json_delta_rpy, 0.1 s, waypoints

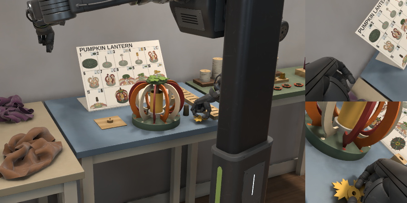R 234 -162 816, -4 17 -99, 97 25 0, 8, tips 15 24 91, 15 52 91, 5 37 57, -8 33 51, -18 33 46. L 577 329 1110, 0 -1 -100, -82 57 -1, 19, tips 14 -17 91, 14 -61 92, 5 -36 62, -8 -33 56, -18 -33 50. Base. Camera -823 1020 1472, 71 -61 -35, -65 -76 1

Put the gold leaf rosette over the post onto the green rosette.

{"right": {"position": {"x": -0.2, "y": -0.5, "z": 16.4}, "rotation": {"roll": -0.2, "pitch": -0.1, "yaw": 0.0}, "grip": 0.00, "thumb": {"thumb_x": 0.7, "thumb_y": 3.2, "thumb_z": -1.8}, "index": {"index_x": 0.6, "index_y": -4.1, "index_z": -1.8}, "middle": {"middle_x": 0.0, "middle_y": 0.0, "middle_z": -2.2}, "ring": {"ring_x": 0.0, "ring_y": 0.1, "ring_z": -0.8}, "little": {"little_x": -0.1, "little_y": 1.2, "little_z": -2.3}}, "left": {"position": {"x": -0.4, "y": 0.9, "z": -0.5}, "thumb": {"thumb_x": -0.5, "thumb_y": 0.3, "thumb_z": -0.1}, "index": {"index_x": 0.0, "index_y": -0.1, "index_z": 0.0}, "middle": {"middle_x": 0.0, "middle_y": -0.6, "middle_z": -0.4}, "ring": {"ring_x": -0.1, "ring_y": -0.6, "ring_z": -0.8}, "little": {"little_x": 0.2, "little_y": 0.0, "little_z": 0.0}}, "base": {"forward": -0.7, "left": -0.3, "turn_left": 0.0}}
